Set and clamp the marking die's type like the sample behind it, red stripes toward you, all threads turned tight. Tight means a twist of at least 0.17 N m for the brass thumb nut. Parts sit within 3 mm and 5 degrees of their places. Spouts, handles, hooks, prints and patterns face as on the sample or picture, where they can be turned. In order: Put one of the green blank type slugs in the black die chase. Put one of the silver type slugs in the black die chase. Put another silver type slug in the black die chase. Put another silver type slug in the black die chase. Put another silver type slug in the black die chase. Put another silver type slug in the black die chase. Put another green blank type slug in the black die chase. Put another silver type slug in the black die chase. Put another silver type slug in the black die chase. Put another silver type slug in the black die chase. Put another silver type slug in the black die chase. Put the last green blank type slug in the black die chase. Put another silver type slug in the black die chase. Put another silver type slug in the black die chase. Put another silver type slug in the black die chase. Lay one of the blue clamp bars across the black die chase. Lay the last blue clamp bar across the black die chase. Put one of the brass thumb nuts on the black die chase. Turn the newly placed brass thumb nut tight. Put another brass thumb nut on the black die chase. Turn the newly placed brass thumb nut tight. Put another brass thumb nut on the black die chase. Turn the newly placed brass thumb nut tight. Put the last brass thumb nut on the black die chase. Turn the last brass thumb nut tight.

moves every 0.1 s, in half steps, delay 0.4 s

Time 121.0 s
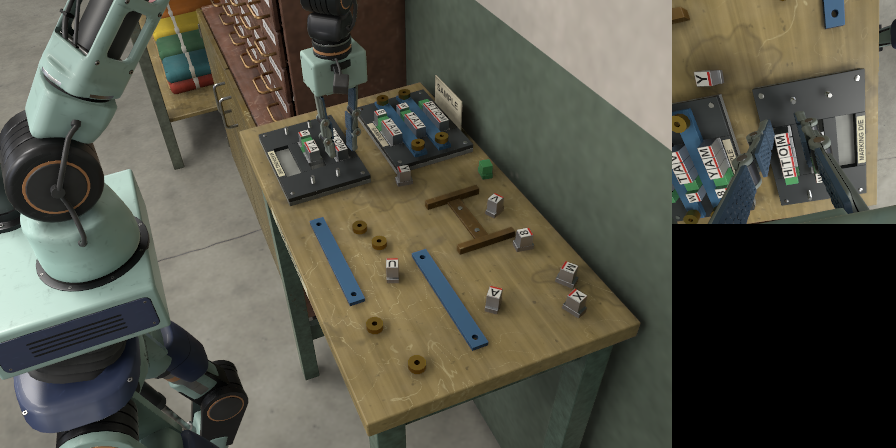C542 R489669491500600500409500458030e456540435

R591500453500486500500
R591500453502486500500
R594500454501484498500
R594502454500484498500
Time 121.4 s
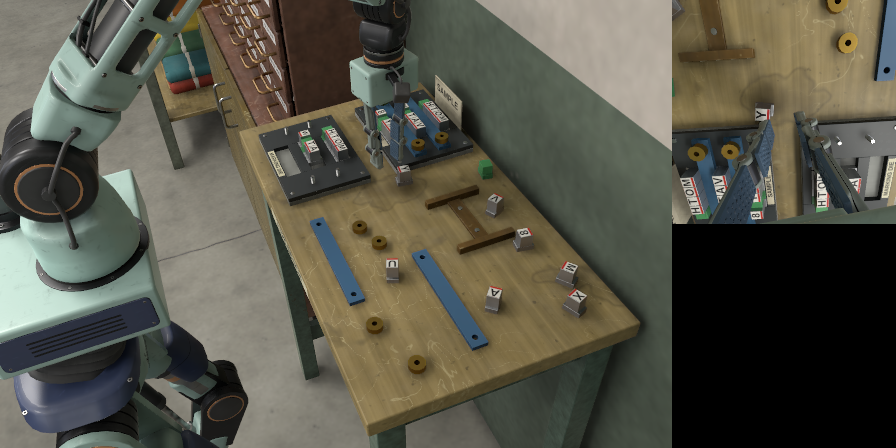C542 R512669479500600500416500446030e467547426

R592502455500486498500
R586506456500486498500
R575514463501488498500
R555520474501490498500
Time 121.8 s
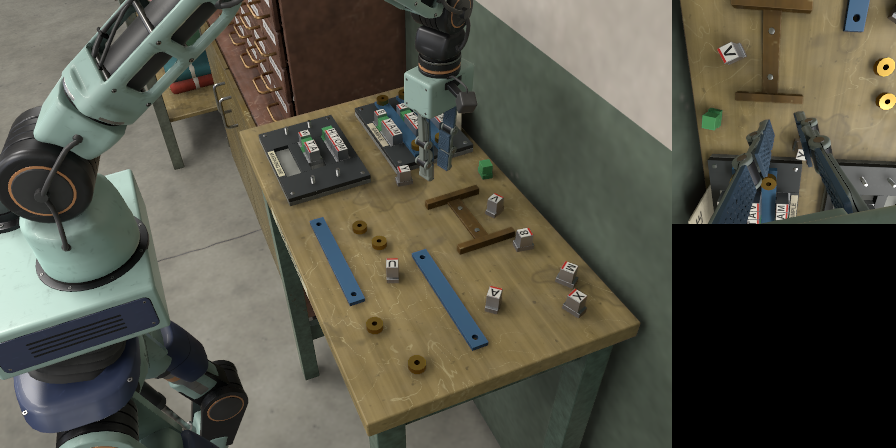C542 R530669470499600500422500437030e473553421

R535516483500494498500
R518508491
R507502496
hold
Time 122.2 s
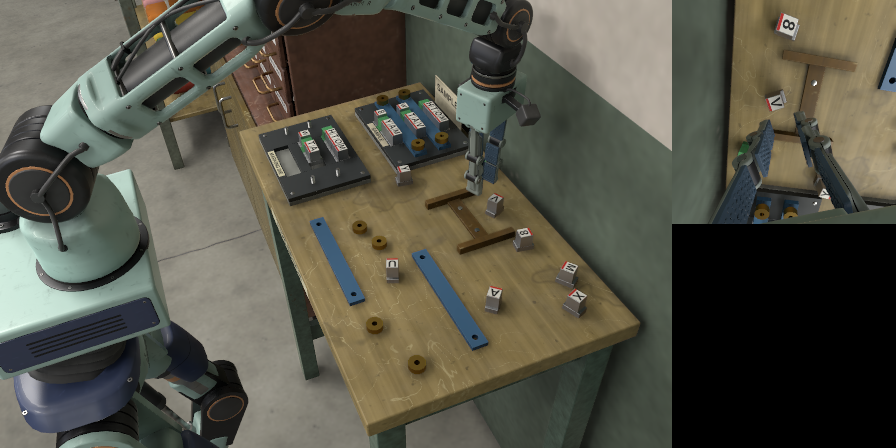C542 R547671460499600500428500430030e481563416

hold
hold
R498508500500490500500
R496516501500482500500
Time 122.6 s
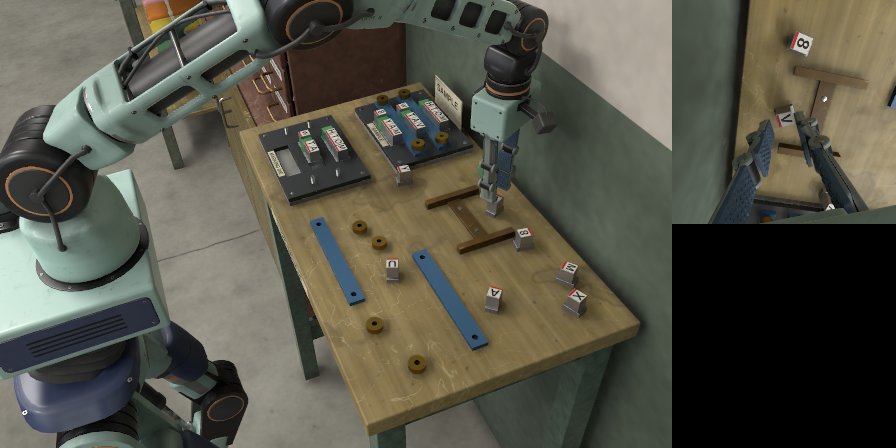C542 R551673458500600500430500429030e483567416

R496520499500486500500
R498520499500492500500
R498516500
R500512500
hold
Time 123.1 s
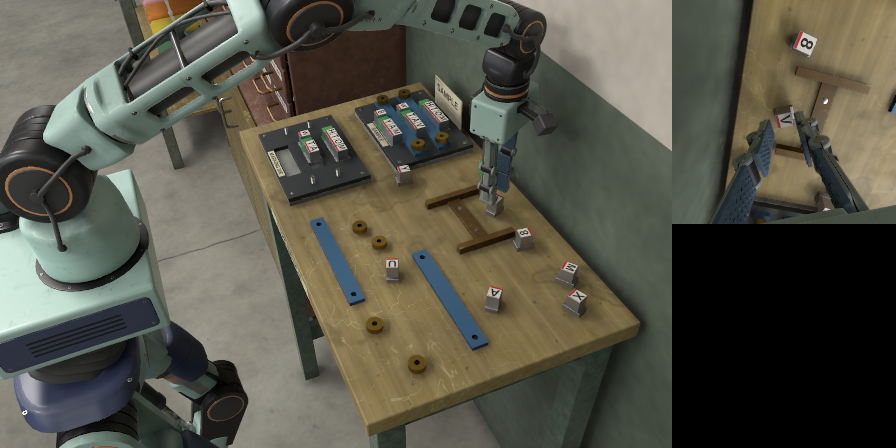C542 R550675459500600500436500423030e484568416

hold
hold
R500500502500500500485
hold
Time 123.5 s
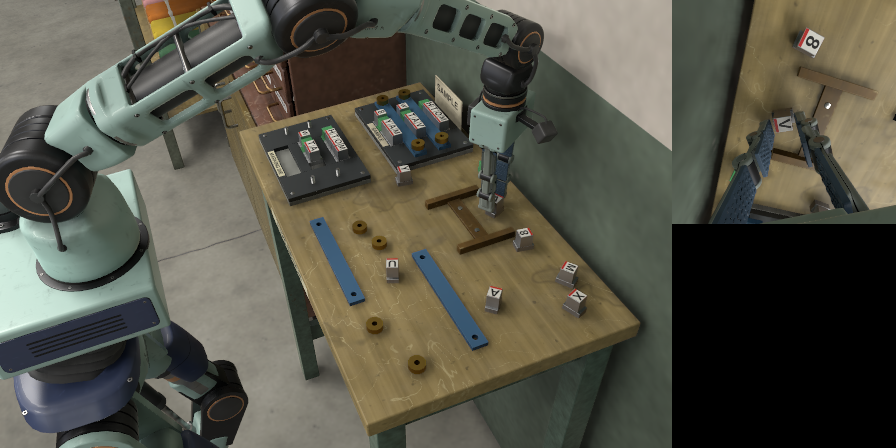C542 R550678458500600500438500422030e484569416

R500500500
hold
hold
hold
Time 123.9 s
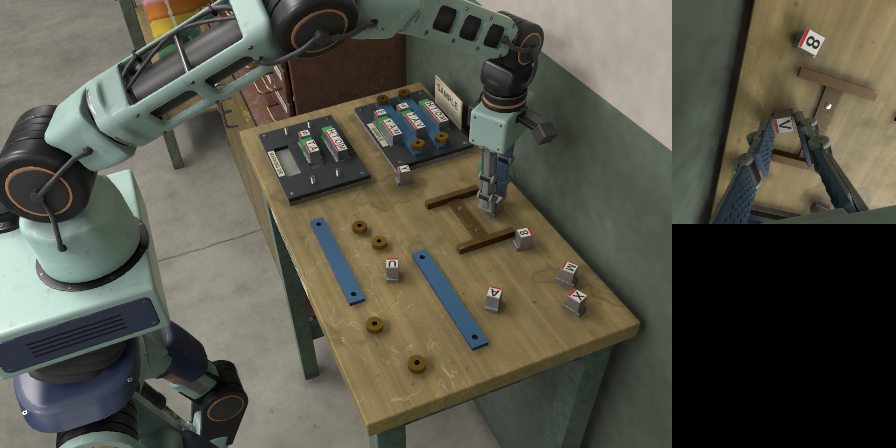C542 R550678459500600500437500422026e484569416

R500492500
R500480500
R498462500500502500500
R494442501500506500500
R489442505500518500500
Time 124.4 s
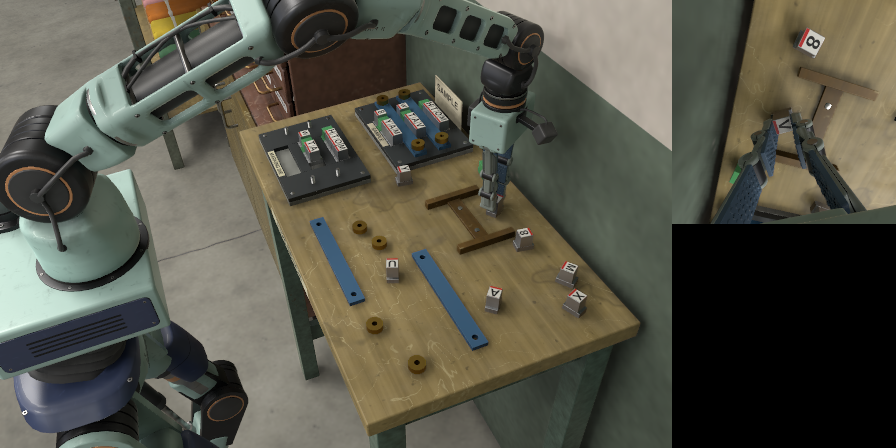C542 R550678458500600500437500422020e484569416

R480458509500530500500
R467480516499544502500
R459494518499556502500
R454500522498564500500
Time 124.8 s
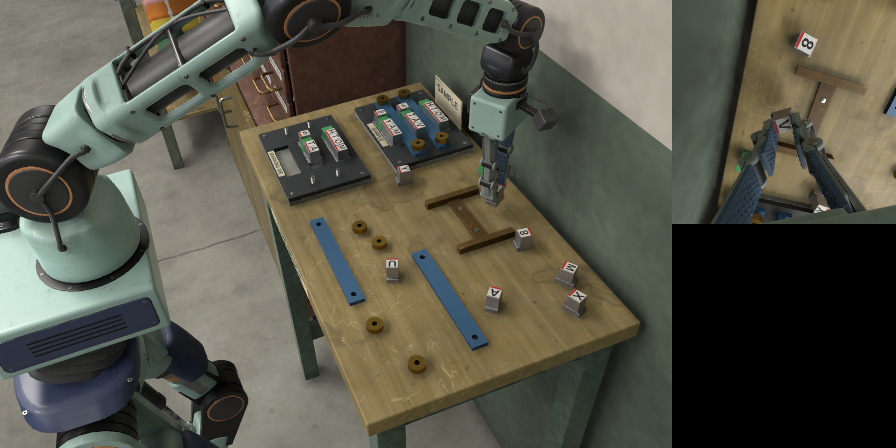C542 R550671459500600500436500423020e482565415

R454500522500566500500
R454498522500566500500
R453500520499566502500
R453500520499566502500
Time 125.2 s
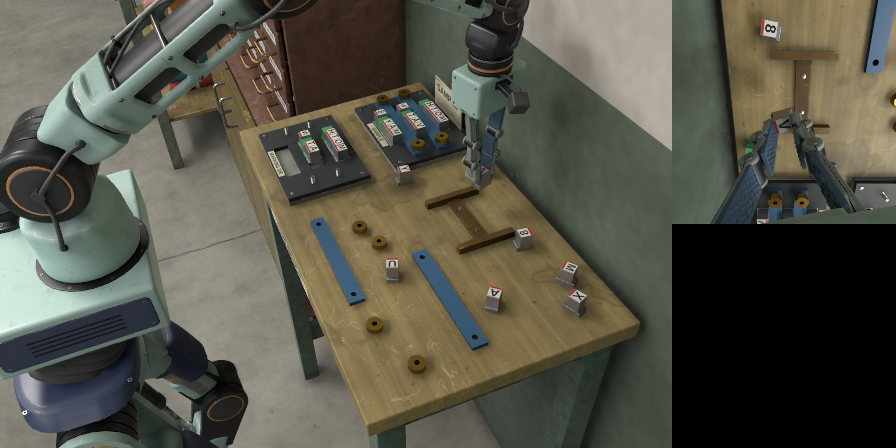C542 R543665462500600500415500447020e477558418

R453500520500566500500
R453498520500566500500
R454500522499566502500
R454500522499566502500
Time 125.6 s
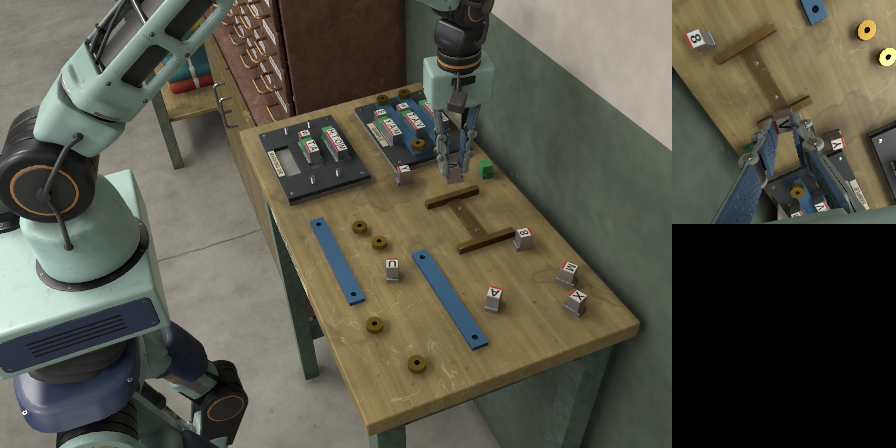C542 R532665467500600500400500502020e469549424

R454500522498566500500
R453500520498566500500
R453500520498566500500
R454500522500566500500
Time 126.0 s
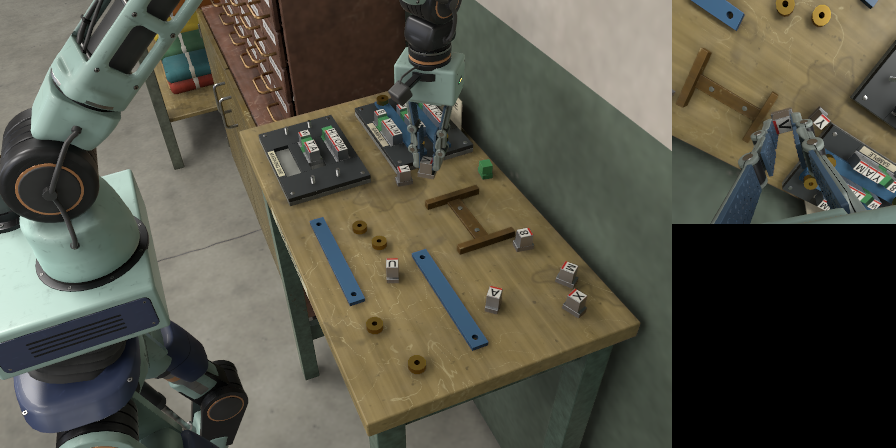C542 R521665472500600500413500550020e462544430

R452498522500566500500
R453500520500566500500
R454500522498566500500
R454500522499566502500
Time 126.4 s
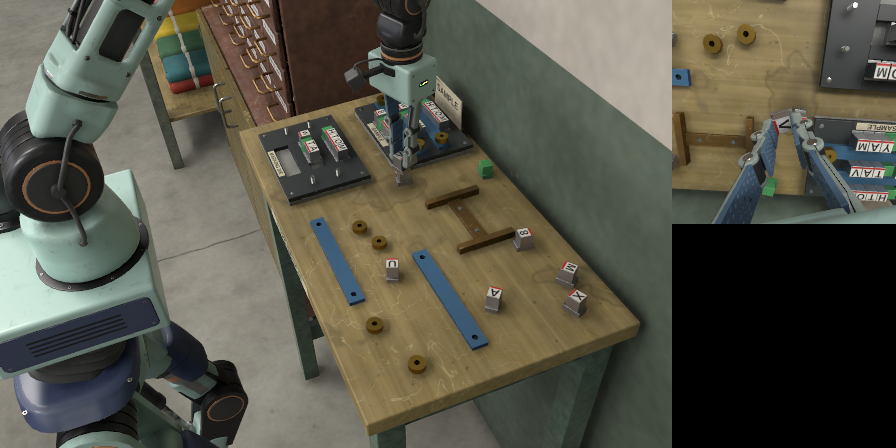C542 R511665477500600500448500585020e455540436

R454498522500566500500
R453500520500566500500
R453500520498566500500
R456500521498566500500
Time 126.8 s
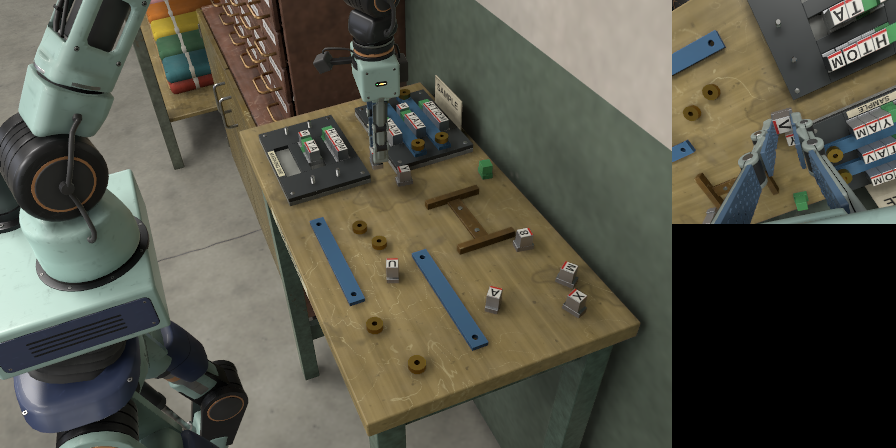C542 R501665482500600500496500600020e447538442

R454500522500568500500
R451500520500568500500
R453500520500564500500
R458502521498562500500
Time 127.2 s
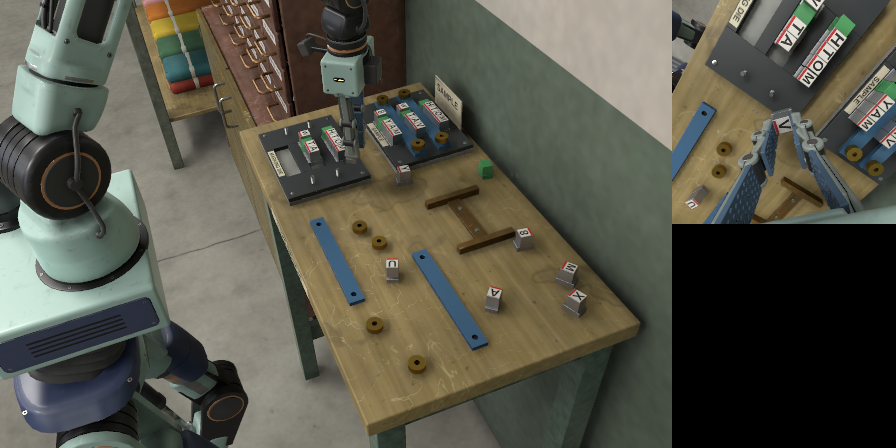C542 R492665486500600500539500592020e441536445

R463508517498554500500
R472518513500540500500
R483530506500524500500
R492534502500512500500
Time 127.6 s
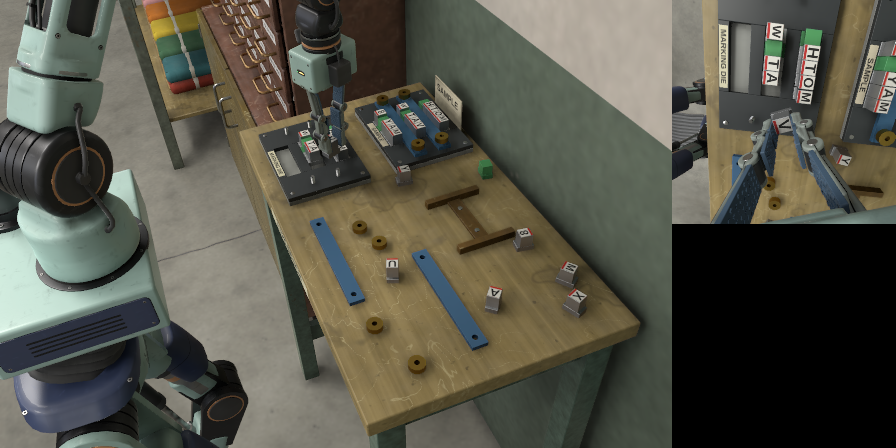C542 R480665491500600500582500557020e431535450

R496528501
R500514500
hold
R500500500
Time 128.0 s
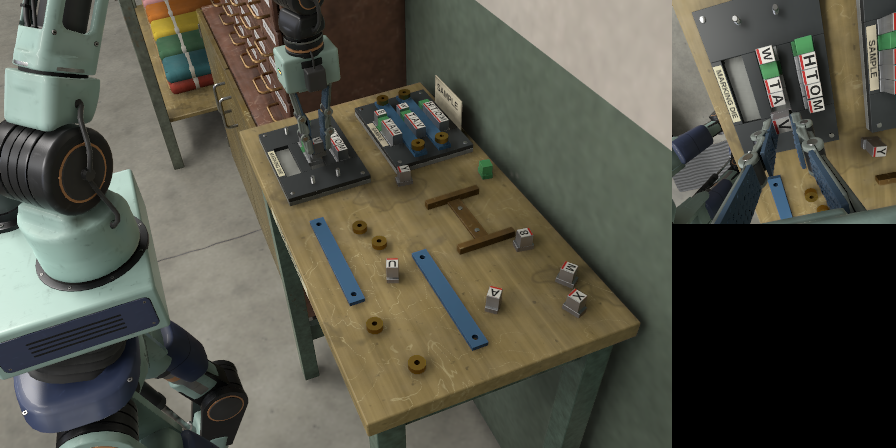C542 R475670493500600500594500534020e429537455

hold
hold
R499504504
R500506506500498500500
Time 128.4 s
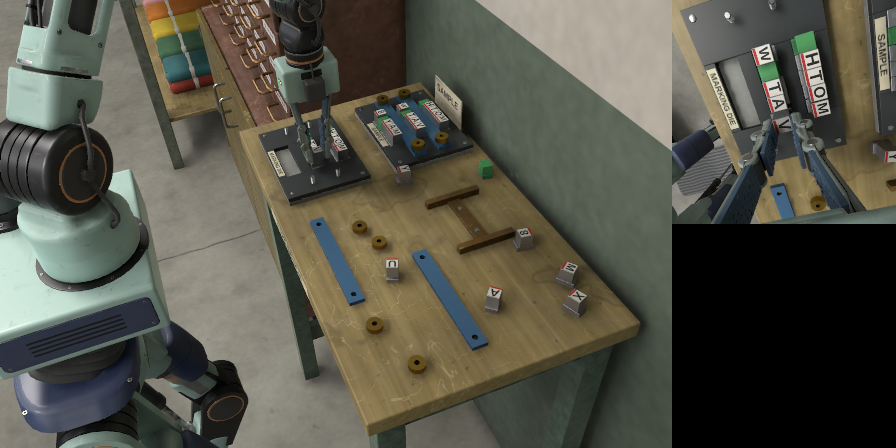C542 R475673494500600500594500533020e430538456

R499508504
R498510500
R500510500
R500510500
R500508500
hold
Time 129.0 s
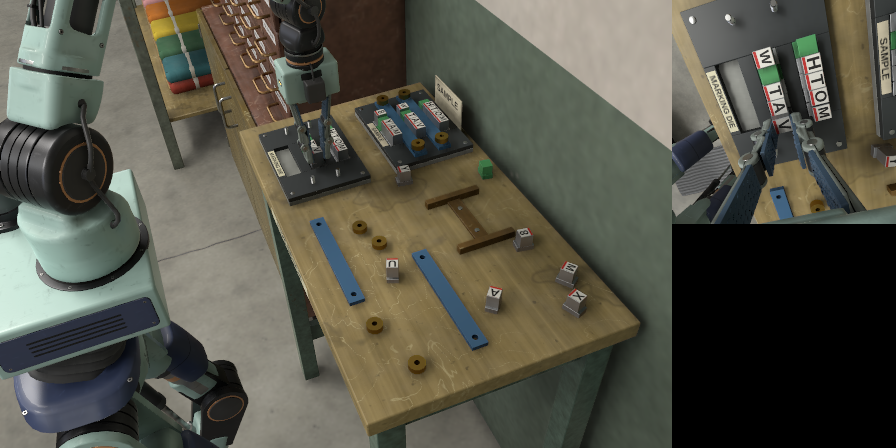C542 R475674495500600500594500534020e431539457

hold
R500500500
hold
hold
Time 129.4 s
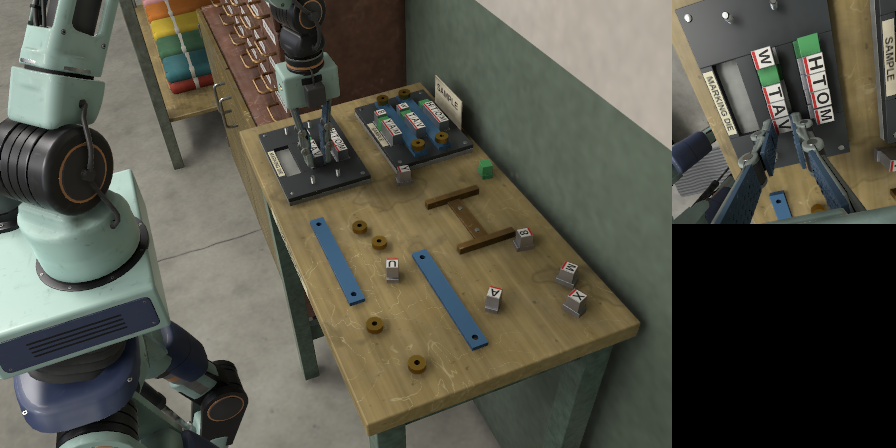C542 R475676495500600500594500534020e431540457

R500500500500500500510
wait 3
R500496500
R500486500
R503474497
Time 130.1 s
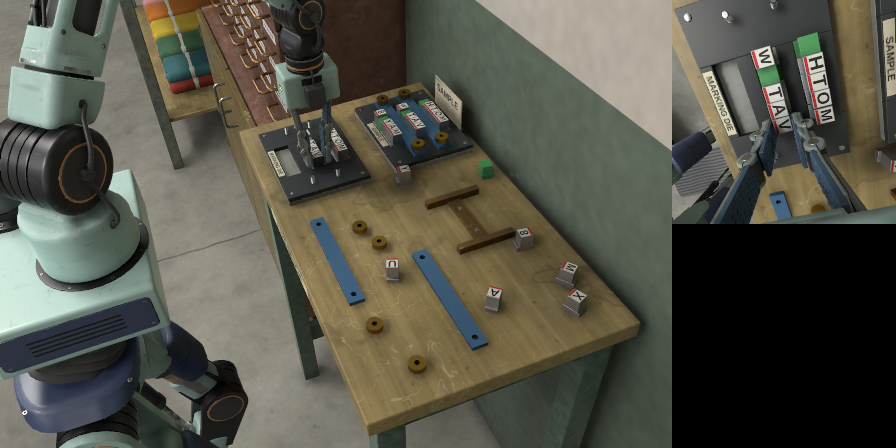C542 R475676494500600500594500534027e431540457

R509466494
R523472486
R541486473500502500500
R560496460500504500500
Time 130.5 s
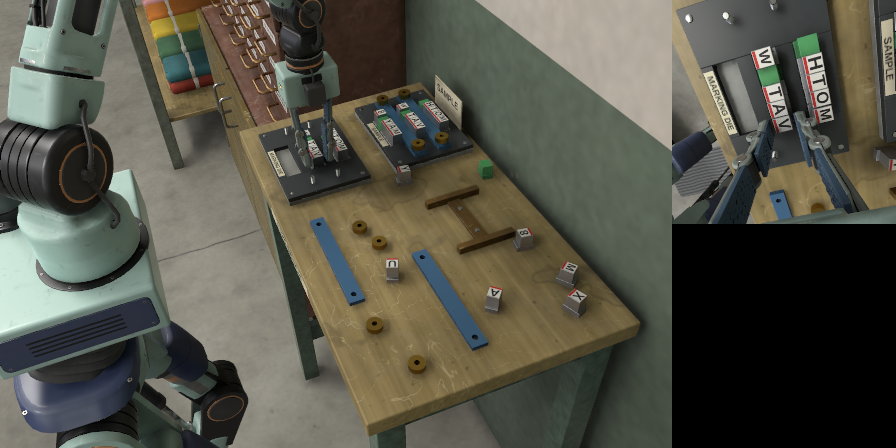C542 R475675495500600500594500534030e431539457

R576500450500504500500
R585500444500504500500
R588500441500506500500
R588500441500506500500
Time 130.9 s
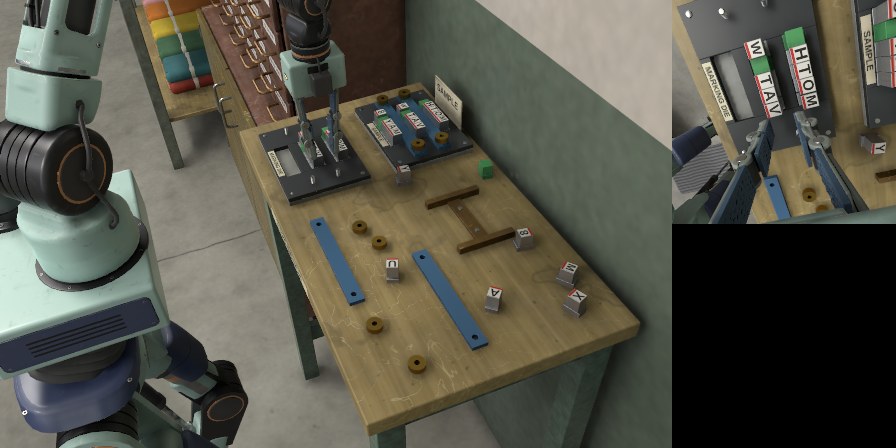C542 R480669491500600500594500533030e431537453

R586500441500504500500
R589502443500504498500
R587502443500504498500
R587500443500506500500
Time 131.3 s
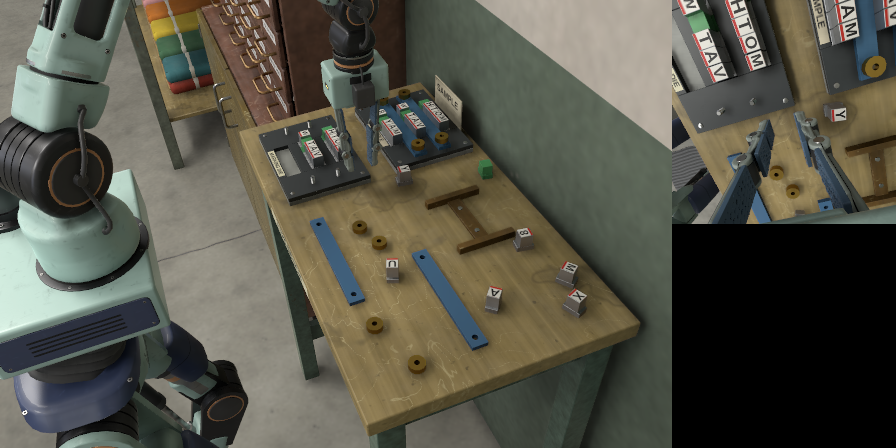C542 R500669477500600500596500529030e444540449

R586500441502506500500
R588500441501504498500
R588500441500504498500
R587500443500506498500
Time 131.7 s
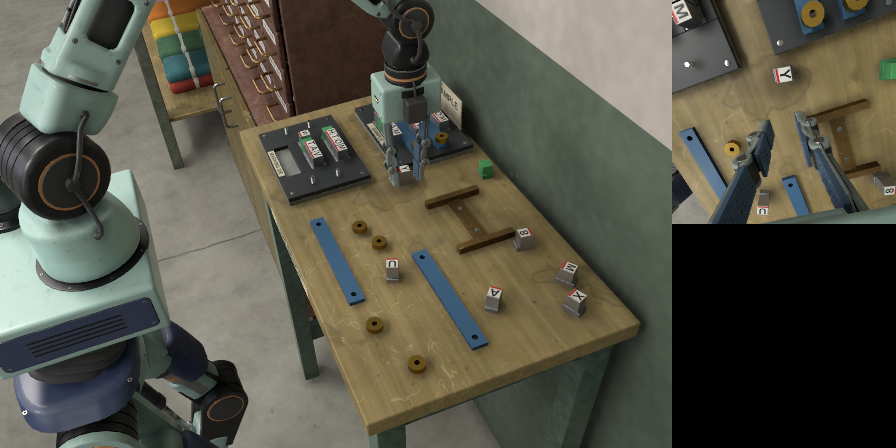C542 R519669464500600500597501526030e455545445

R588502441
R583508444500504500500
R572516451500504500500
R553518466500504498500
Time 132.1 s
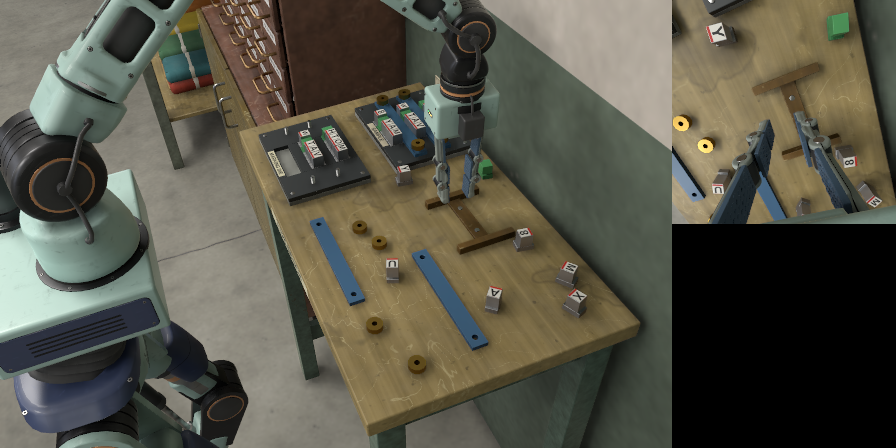C542 R536669453500600500597500523030e464551440

R535514477
R520510489
hold
hold
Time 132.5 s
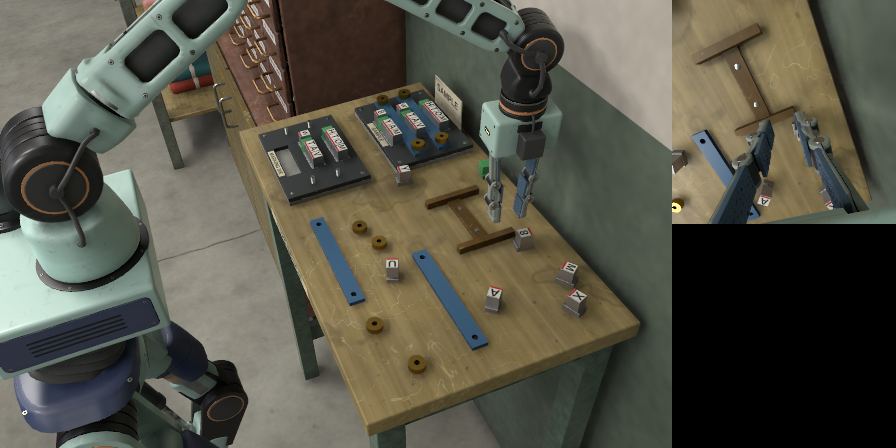C542 R553671441499600500598501520030e476562434

R498498500
hold
R500504498
R498510499500502500500
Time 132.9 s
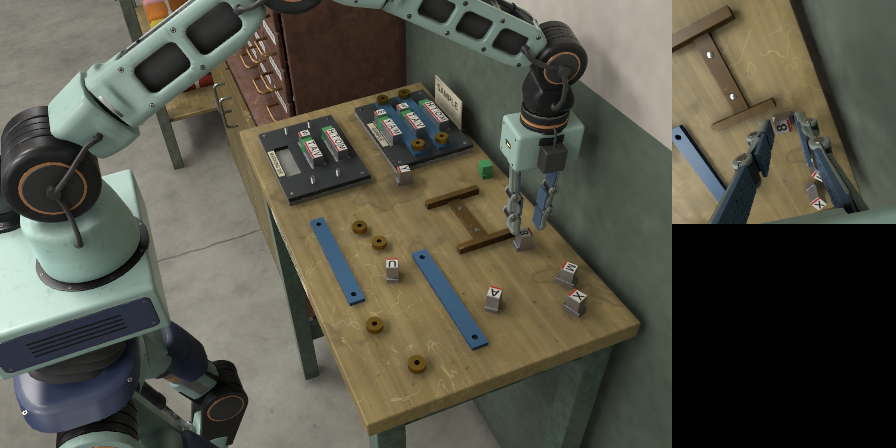C542 R559673437500600500598500519030e479567433

R498516499
R498520499
R500520498
R500516500
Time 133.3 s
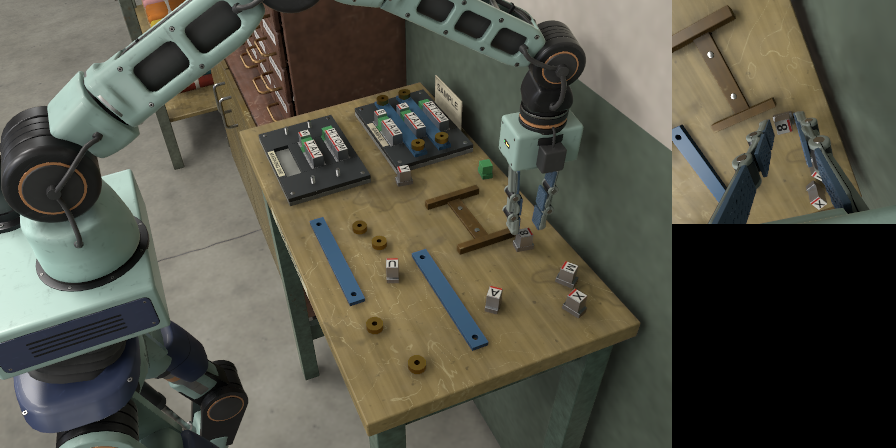C542 R558674437500600500598500519030e479567433

R500508500
hold
hold
hold
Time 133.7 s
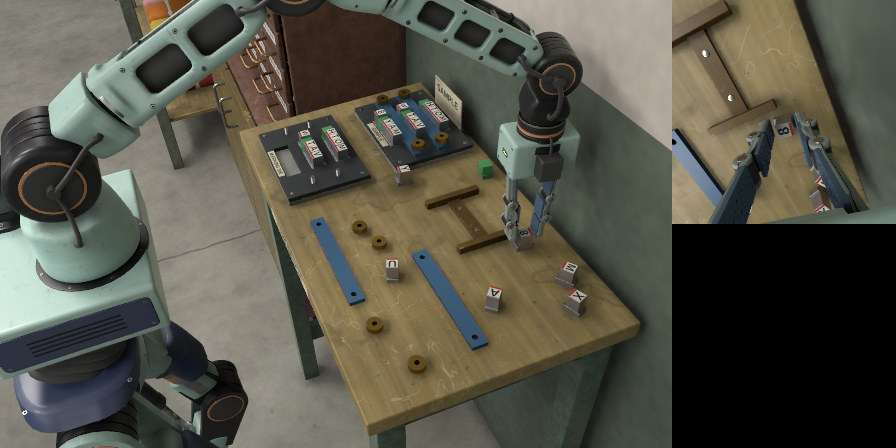C542 R558678437500600500598500518030e480569433

hold
R500500500500500500485
hold
hold
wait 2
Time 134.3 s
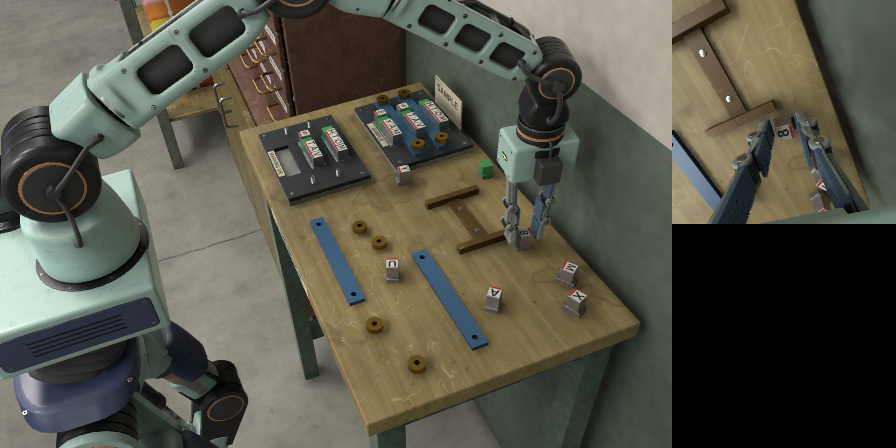C542 R558678437500600500598500518030e480569433

hold
R500494500
R500482500
R498464500500498500500
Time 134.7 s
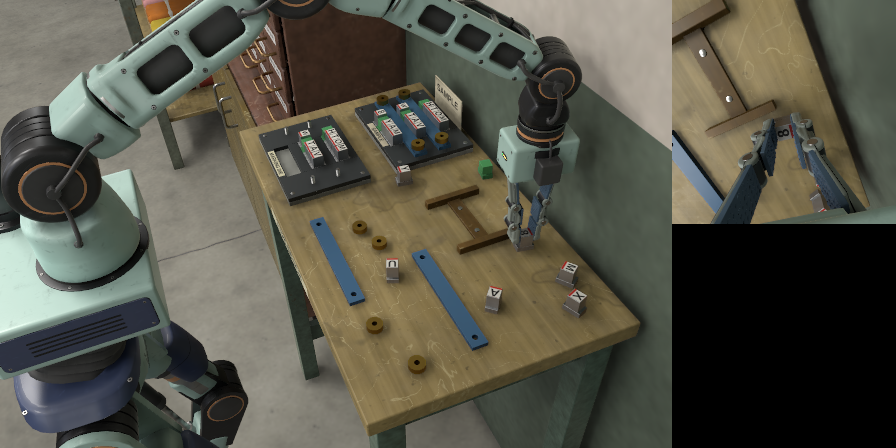C542 R558678437500600500598500518020e480569433

R495444503500496500500
R484442512500486500500
R470458520500472500500
R456478531500458500500
R444492539500448502500
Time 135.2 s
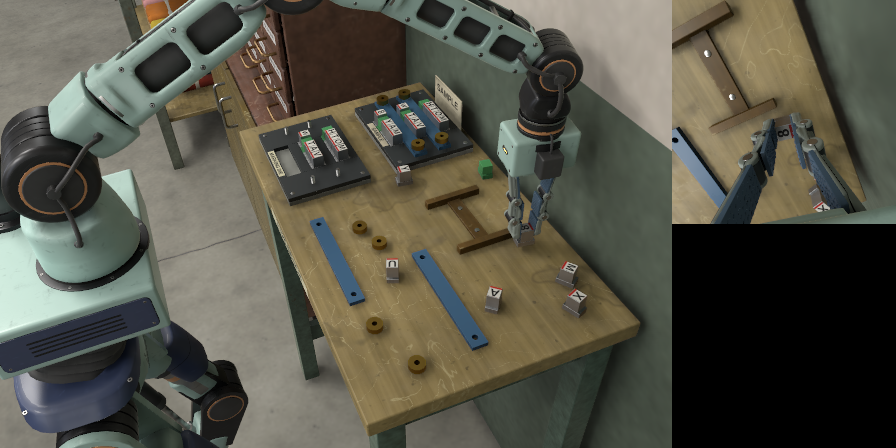C542 R558674437500600500598500518020e479566433

R435498545500442502500
R432500548500436500500
R431498546500436500500
R431500546500436502500
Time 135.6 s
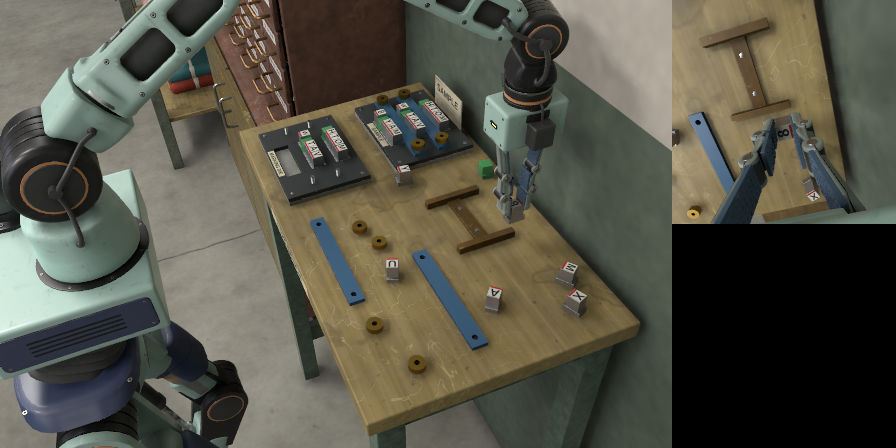C542 R552665441501600500593499538020e473557433

R431500546500436502500
R433500547500438502500
R433498547500438500500
R432500548500436500500
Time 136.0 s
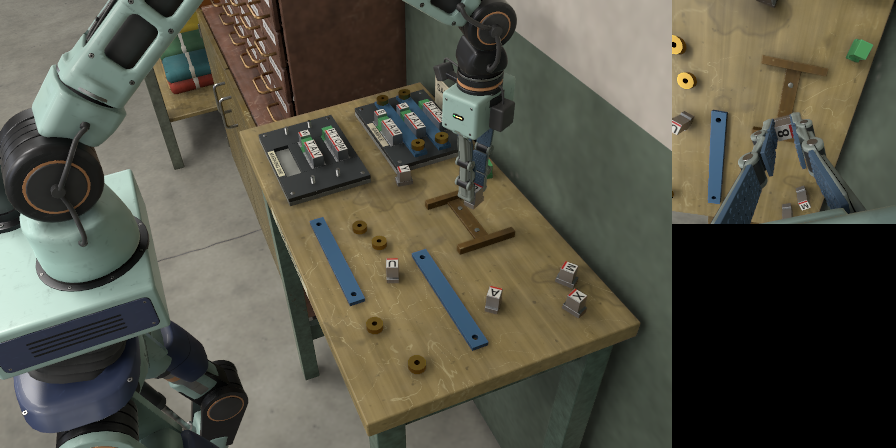C542 R535665453501600500561500579020e463546434

R431500546500436502500
R433500545500438502500
R433498545500438502500
R431498546500438502500
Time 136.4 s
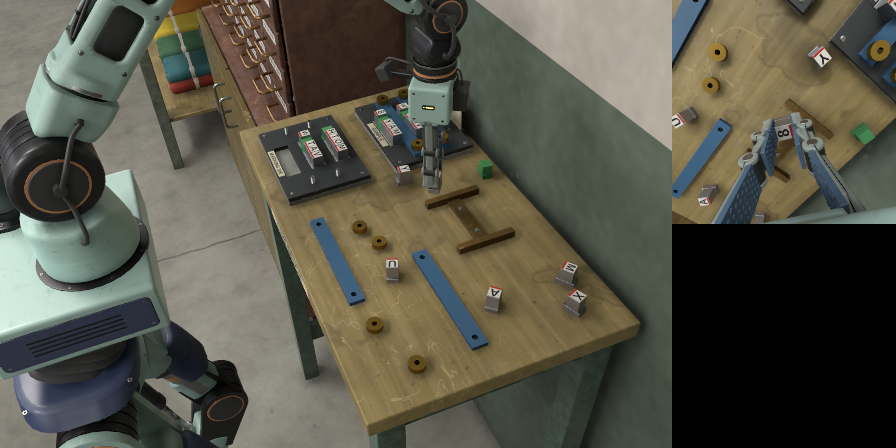C542 R521665463501600500516500599020e456541435

R433500545500438500500
R431500546500436500500
R432500548500436502500
R433500545500436502500
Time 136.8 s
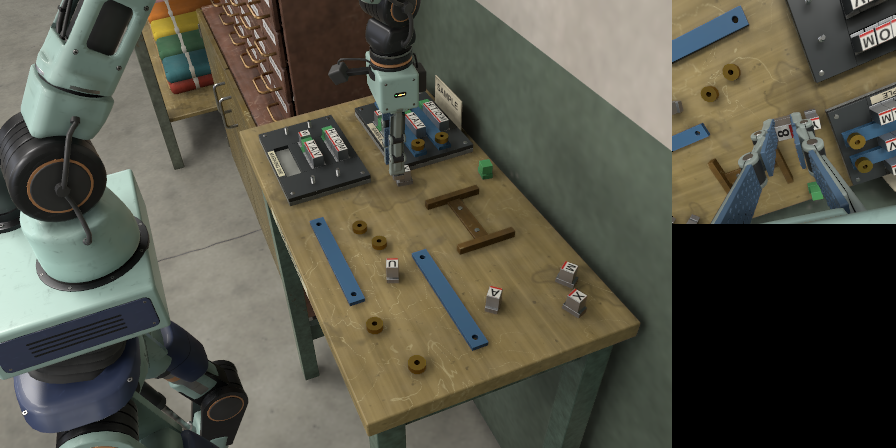C542 R507665472500600500474500597020e452538435

R435500545502438501500
R433500545502438501500
R431500546500438500500
R431500546500438500500
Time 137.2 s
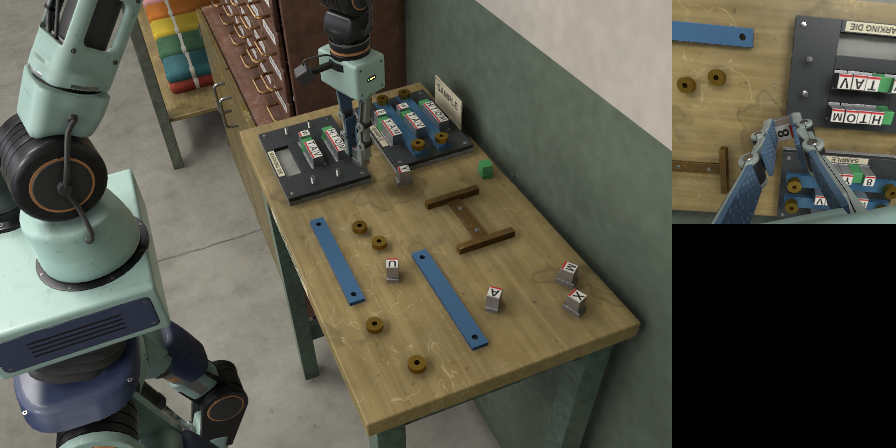C542 R492665483500600500432500573020e448536437

R431498546500436500500
R433498545500436502500e499506511
R439504544502442501500e503508514
R449510537502452501500e502510518
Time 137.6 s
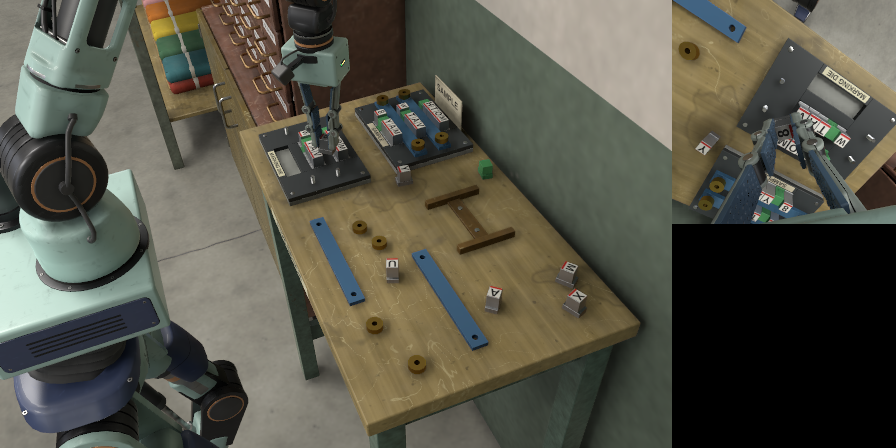C542 R478665493500600500406500533020e445535439

R461520526500464502500e505514519
R475530516500478500500e509518520
R489534507502490500500
R496526501
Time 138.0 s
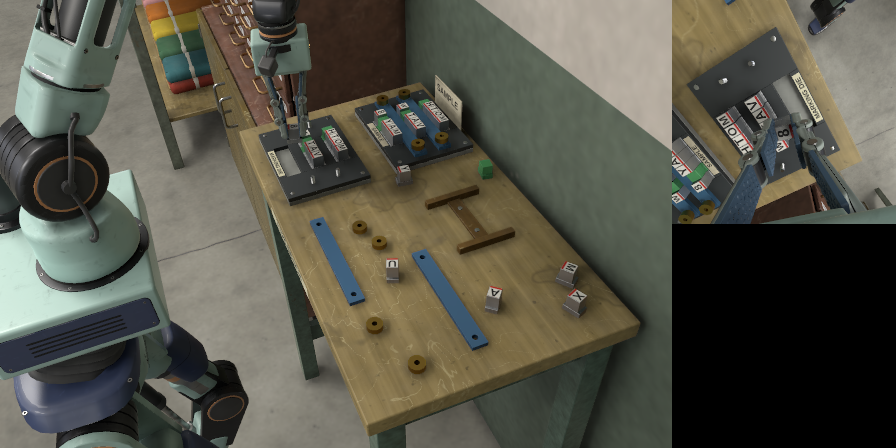C542 R463665503500600500401500486020e443536442

R500514498500500500500
hold
hold
hold
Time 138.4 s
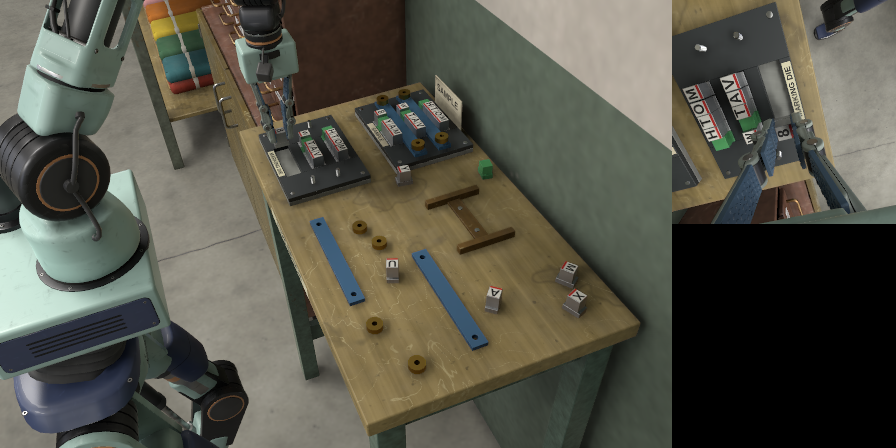C542 R457671507500600500405500468020e445539446

R499502504500498500500
R500506506500496500500
R499508504
R500510500
R500510500
